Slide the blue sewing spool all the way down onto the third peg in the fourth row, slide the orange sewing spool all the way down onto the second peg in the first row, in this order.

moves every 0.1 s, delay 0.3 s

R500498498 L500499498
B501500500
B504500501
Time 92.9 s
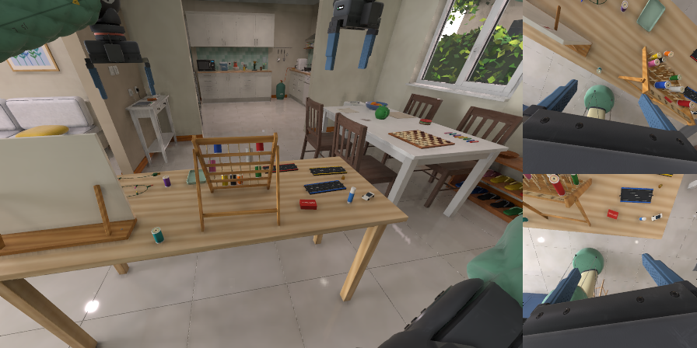C532 R555510393500600500588500548110e652491320 L406528398500600500588500548110e353519292

B508499503
L498499499 B513499504
B517499505
B521499506
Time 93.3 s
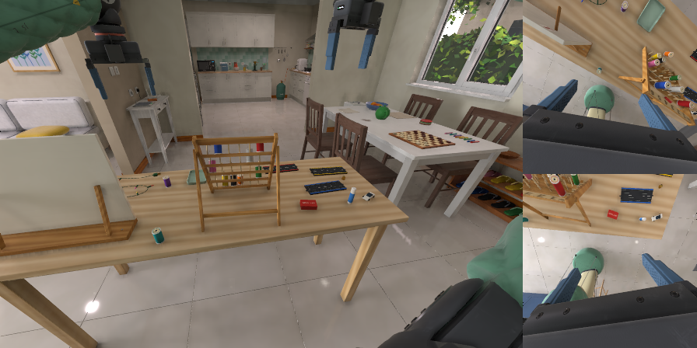C532 R554510393500600500588500548110e651491320 L406528398500600500588500548110e353520292

B524498508
R500498497 B527498509
B530498509
B533498510
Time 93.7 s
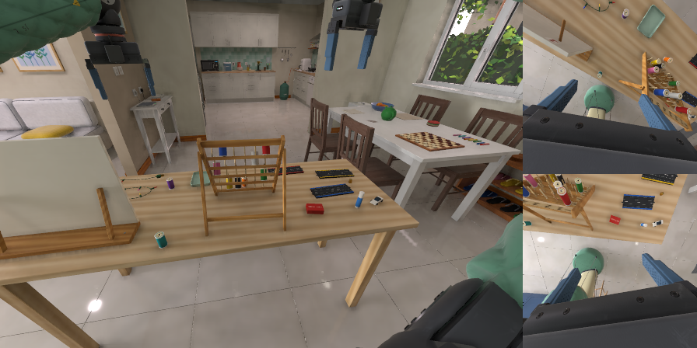C532 R554510393500600500588500548110e651491320 L405528398500600500588500548110e353520292

R499498498 B535498511
B536498511
B538497511
B538497512
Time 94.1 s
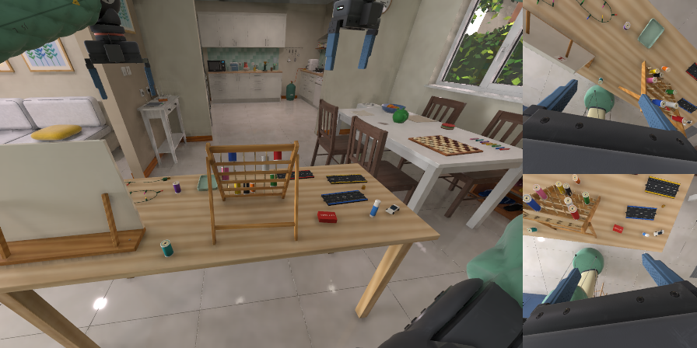C532 R554511393500600500588500548110e651491320 L405528398500600500588500548110e353520292

B540497513
B539498512
B538498511
B535498511
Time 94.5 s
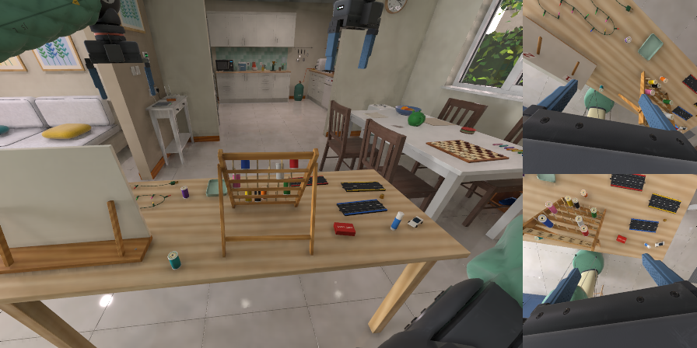C532 R555510393500600500588500548110e652491320 L406528398500600500588500548110e353519292

B535497511
B532498510
B529498509
B527498508
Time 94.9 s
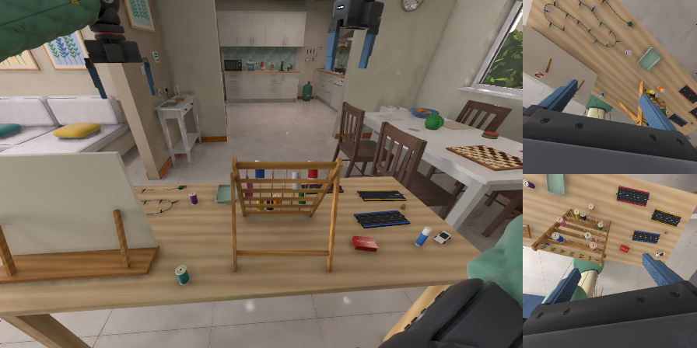C532 R555510393500600500588500548110e652491319 L406528397500600500588500548110e353519291

B523498507
B519499506
B515499505
B511499503
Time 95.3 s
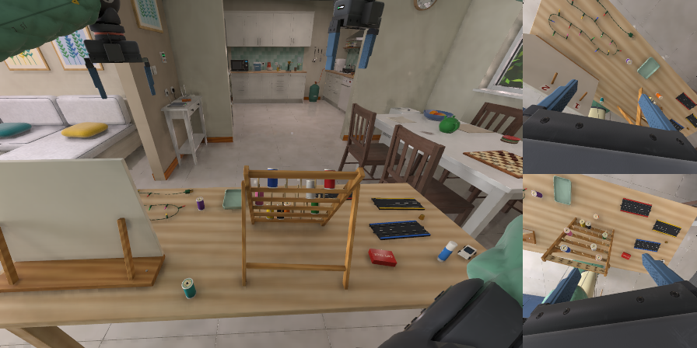C532 R555510393500600500588500548110e652491319 L406528397500600500588500548110e353519291

B507500502
hold
hold
hold
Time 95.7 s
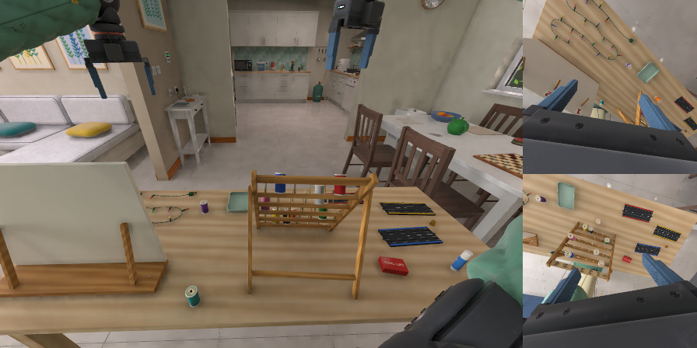C532 R555510392500600500588500548110e652491319 L406528397500600500588500548110e353519291

hold
hold
R496502498499502499500
R493506495498505499492
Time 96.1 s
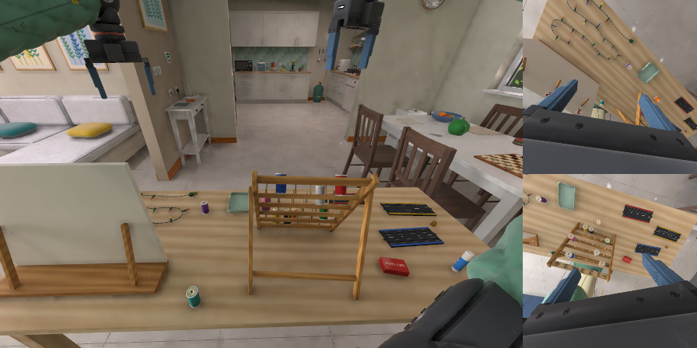C532 R555510393500600500588500548110e652491320 L406528397500600500588500548110e353519292

R489511491497510498500
R486515489495514497485
R482518488494516496500
R480520488494516496493
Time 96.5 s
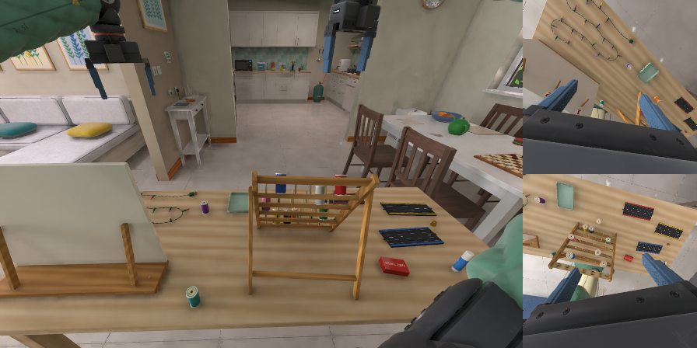C532 R552513391502600497591500541102e650489320 L405528398500600500588500548110e353519292

R480521488493517496500
R480520488493518496494
R481520488493517496500
R480521487494517496493
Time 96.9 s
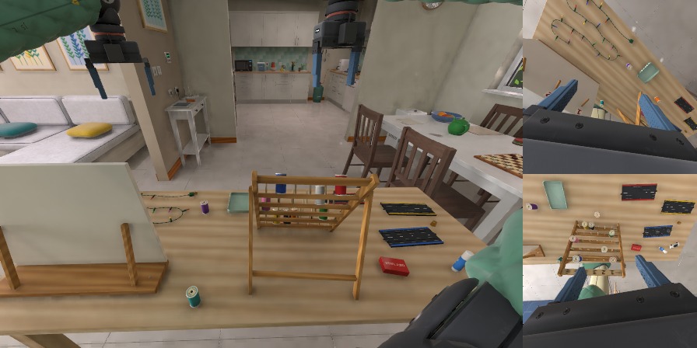C532 R545522387506599487598497519088e644482321 L406528398500600500588500548110e353519292

R480521487494517496500
R480520487494517496493
R479520487493518496500e473483512
R479521487493518496493e472484512
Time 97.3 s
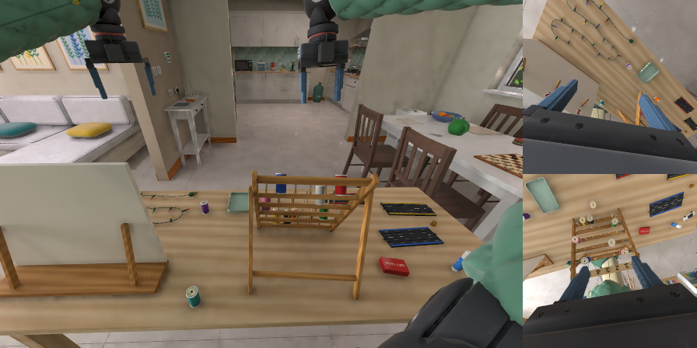C532 R537531383507597476599491495075e637475323 L406528397500600500588500548110e354519292

R477523486493517496500
R476526486494517496494
R476526485494517496500e476496521 L500498498
R478525485494517496493e485508526
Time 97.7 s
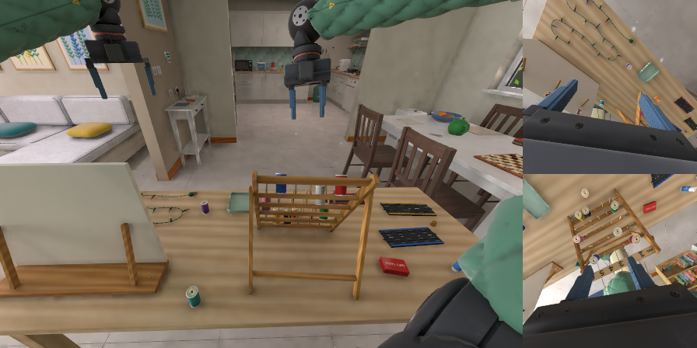C532 R528541378506593465594483472061e628469325 L406528398500600500588500548110e354519292

R481524486493517497500e487510525
R483523486493517497496e485504520
R485522485495515497500e487505518
R487522485496511497500e497517523
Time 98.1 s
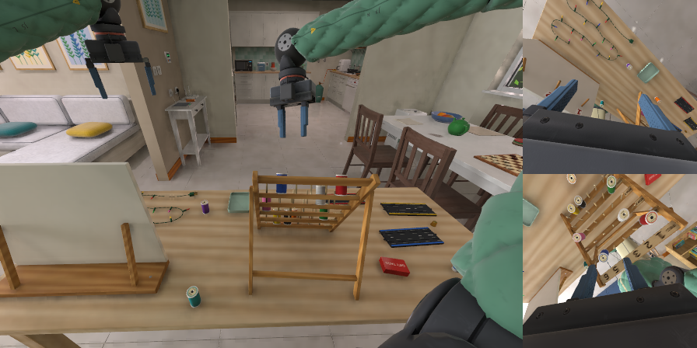C532 R519552373502589455584474452048e623469332 L406528397500600500588500548110e354519292

R492520486498506499500e500520521
R497516489
R499508493
hold
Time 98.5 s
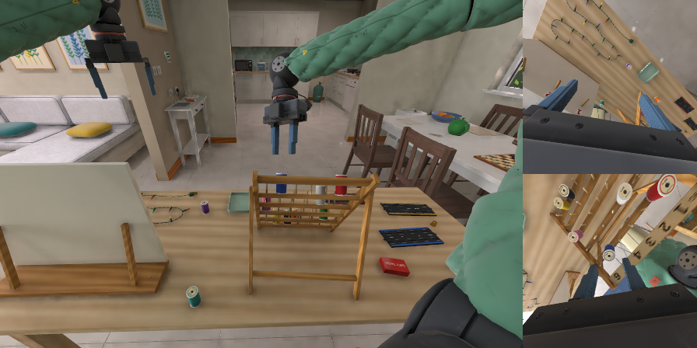C532 R514562367498587450574467441044e622474337 L406528397500600500588500548110e354519292

hold
R500498498
hold
hold
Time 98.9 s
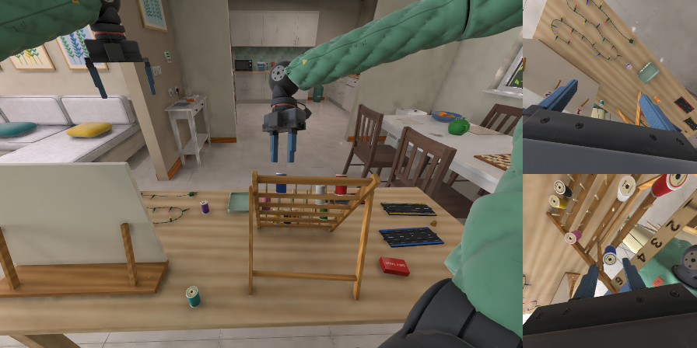C532 R514564366498587450574468441044e622475338 L406528397500600500588500548110e354519291

hold
hold
R499498498
R499497497
R499497497
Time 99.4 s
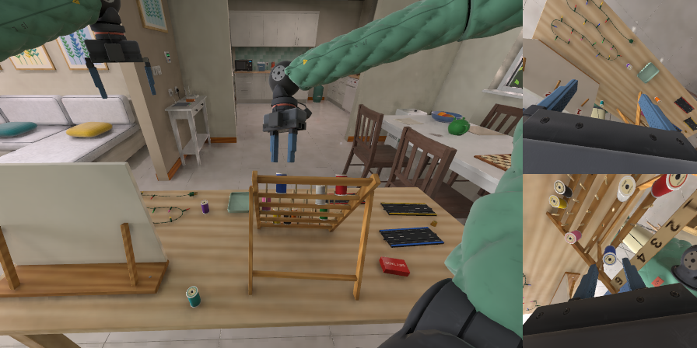C532 R514564366498587450574468441044e623475338 L406528397500600500588500548110e354519292

hold
hold
R499505495
R499513490
R499520486
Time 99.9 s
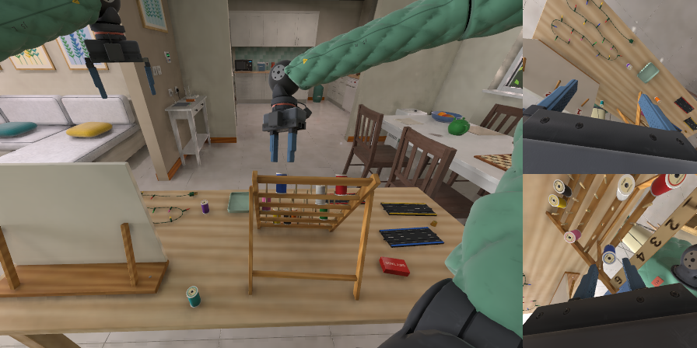C532 R514564365498587450574468441044e623475338 L406528397500600500588500548110e354519292

R499522485
R499520486
R499517488
R499509492
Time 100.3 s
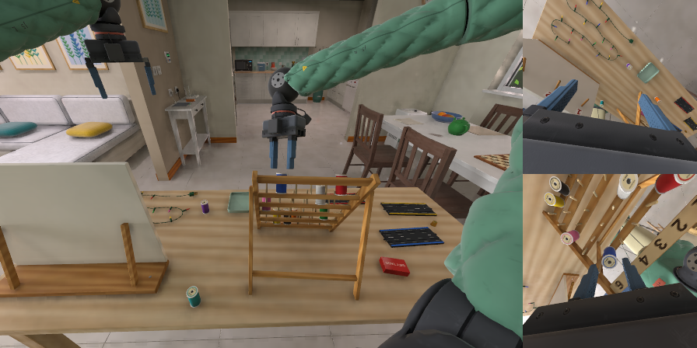C532 R514570362498587450574468441044e623476339 L406528397500600500588500548110e354519292

R500503495
R500499498
hold
R500498499500499500460
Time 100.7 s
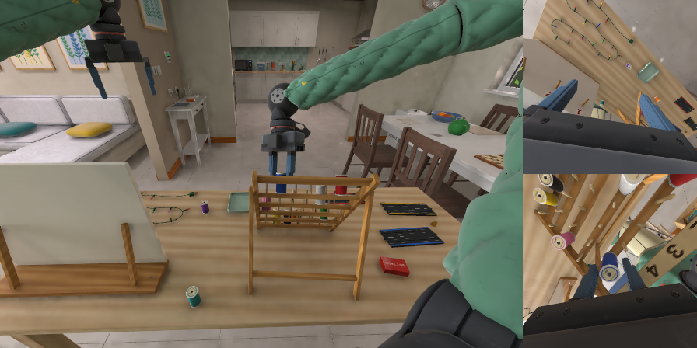C532 R514577358498587450574468441044e622477341 L406528397500600500588500548110e354519292

R500498499500499500460
R499499499500500500462
R499499498
hold
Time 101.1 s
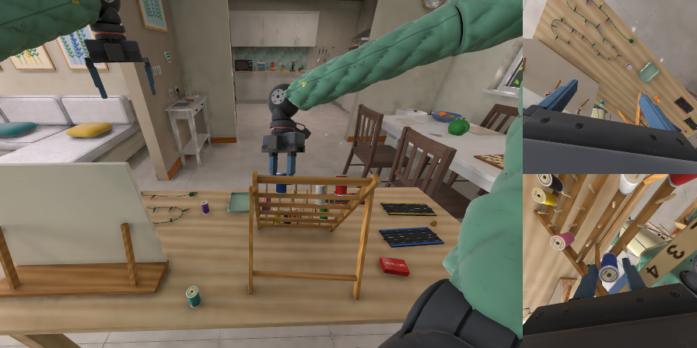C532 R514577358498587450574468441029e622478341 L406528397500600500588500548110e354519292

hold
R500491502
R500484506e493496502
R501477511e493494501
R501474513
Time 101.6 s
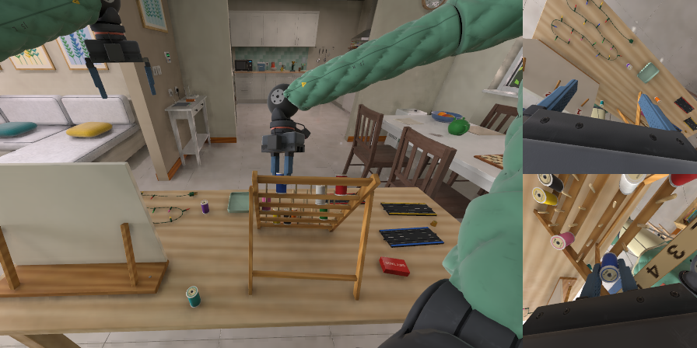C532 R513576358498587450574468441029e622477341 L406528397500600500588500548110e354519292

R501470515
R501470517
R504476519
R508487521
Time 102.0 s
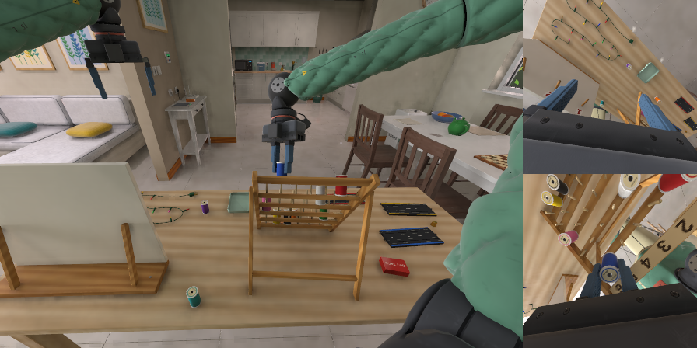C532 R514568363498587450574468441029e623475338 L406528397500600500588500548110e354519292

R514503523
R518519523
R522533522e499517517
R523542522
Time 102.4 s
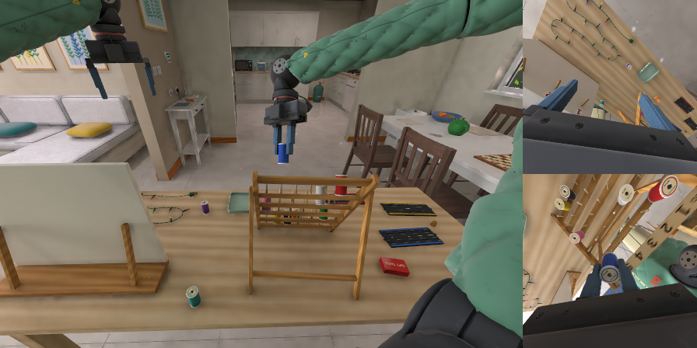C532 R516560372498587450574468441029e624477339 L406528397500600500588500548110e354519292

R523546520
R523548518
R521548513
R518548507e497520518
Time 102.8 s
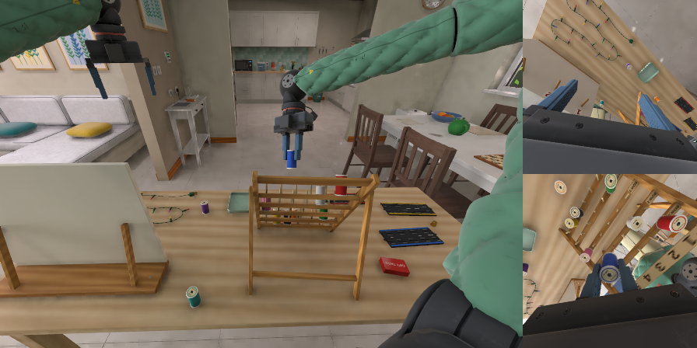C532 R525575382498586449574468441029e626485344 L406528397500600500588500548110e354519291

R512543499
R507537492
R503527489
R501519489
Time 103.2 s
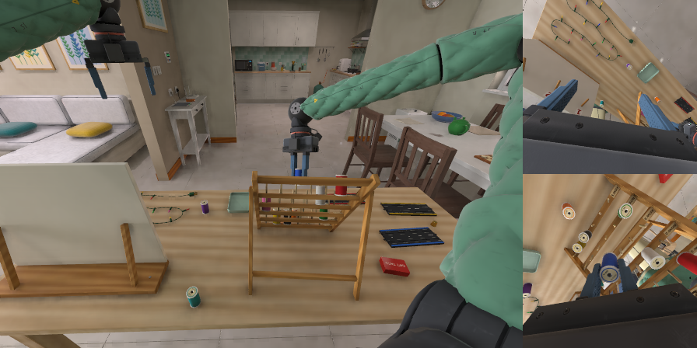C532 R534598387498586449574467441029e628493349 L406528397500600500588500548110e353519291

R500509493
R500503495
hold
hold
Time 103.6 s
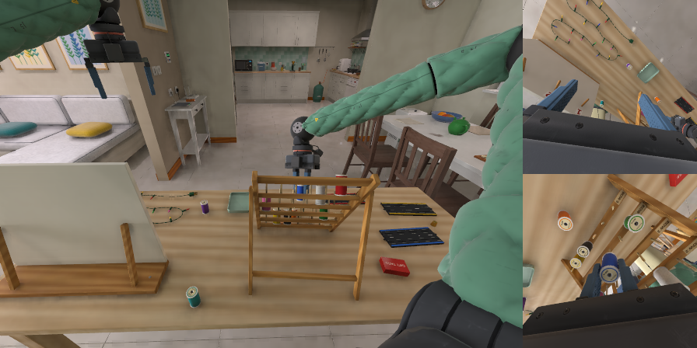C532 R534606384498586450574468441029e629496350 L406528397500600500588500548110e353519291

hold
R499501497
R499504495
R499506494
R500506494
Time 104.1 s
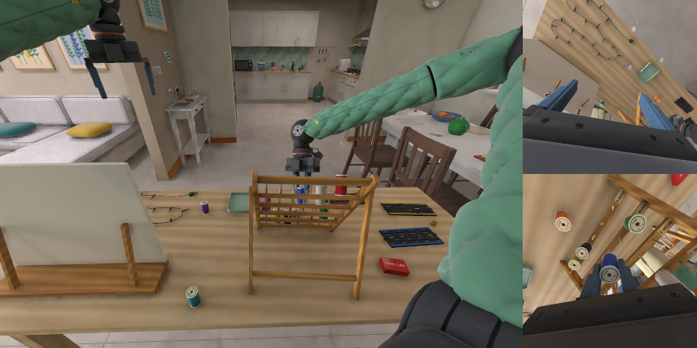C532 R534607383498587450574468441029e629497351 L406528397500600500588500548110e353519291

R500507494
R500508493
R500511491
R499513490
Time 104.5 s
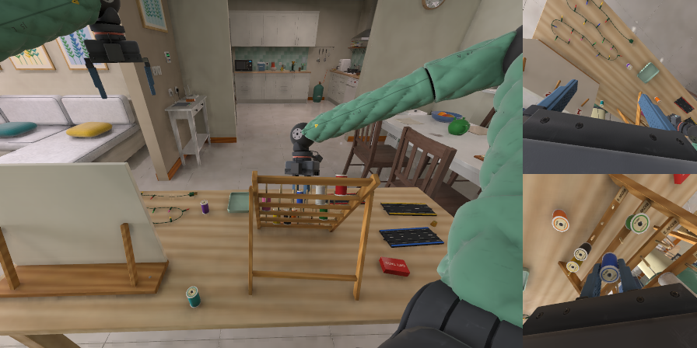C532 R534610381498586450574468441029e629498351 L406528397500600500588500548110e353519291

R499514489
R499512491
R500507494
hold
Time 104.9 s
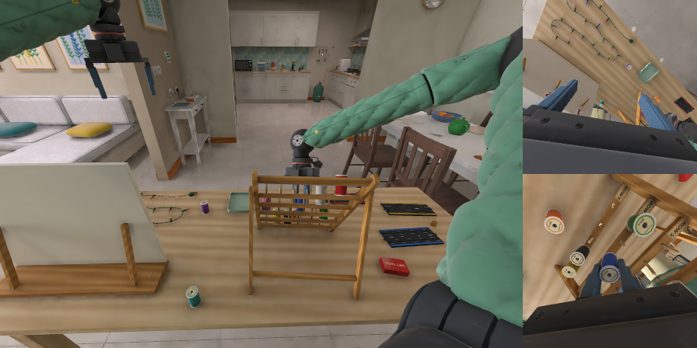C532 R534616378498586450574468441029e628499353 L406528397500600500588500548110e353519291

hold
hold
R500498498500500500514
R500498498500500500513
